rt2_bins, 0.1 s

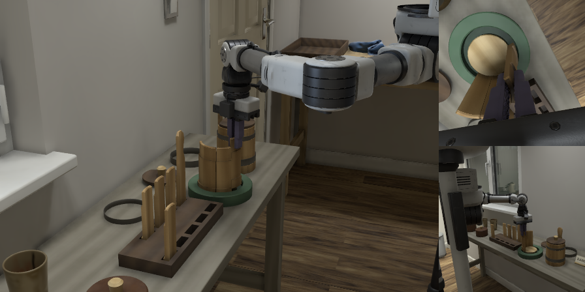R 651 81 154, 1 0 -100, -94 33 -1, 8. Base. Camera 229 1261 613, 34 -87 -35, -93 -37 0

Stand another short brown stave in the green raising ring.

0 128 128 125 128 128 128 255 128 128 128
